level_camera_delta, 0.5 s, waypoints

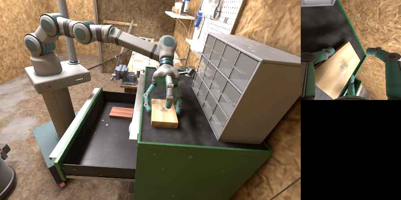R 91 334 445, 0 63 -78, -86 -39 -32, 112, tips 0 -66 179, 55 32 179, -58 34 179. Camera 693, 5 56 83, 100 -10 0

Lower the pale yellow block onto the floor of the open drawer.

R500499500500500500415t500535491i459477487m541474487
